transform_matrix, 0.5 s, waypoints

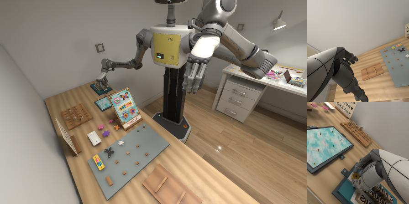R 370 -543 53, -1 1 -100, 100 -7 -1, 17, tips 16 33 134, 26 67 135, 7 67 135, -11 43 66. L 592 356 474, 0 0 -100, -100 0 0, 104, tips 9 10 133, 25 -112 135, 7 -113 135, -11 -113 131. Base. Camera 1015 460 712, -65 -43 -63, -53 85 -4
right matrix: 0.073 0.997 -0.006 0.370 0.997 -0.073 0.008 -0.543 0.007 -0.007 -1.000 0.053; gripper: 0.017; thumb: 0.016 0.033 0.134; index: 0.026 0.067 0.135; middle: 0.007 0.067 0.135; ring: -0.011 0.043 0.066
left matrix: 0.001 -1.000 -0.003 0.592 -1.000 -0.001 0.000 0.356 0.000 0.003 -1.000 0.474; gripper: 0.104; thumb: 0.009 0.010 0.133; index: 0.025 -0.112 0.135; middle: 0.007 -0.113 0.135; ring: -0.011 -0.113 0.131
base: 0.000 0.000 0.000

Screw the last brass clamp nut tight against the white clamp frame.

right matrix: 0.925 0.381 -0.006 0.372 0.381 -0.925 -0.001 -0.542 -0.006 -0.001 -1.000 0.053; gripper: 0.002; thumb: 0.016 0.043 0.131; index: 0.025 0.062 0.134; middle: 0.006 0.062 0.133; ring: -0.011 0.045 0.061
left matrix: 0.000 -1.000 -0.004 0.593 -1.000 0.000 -0.002 0.357 0.002 0.004 -1.000 0.473
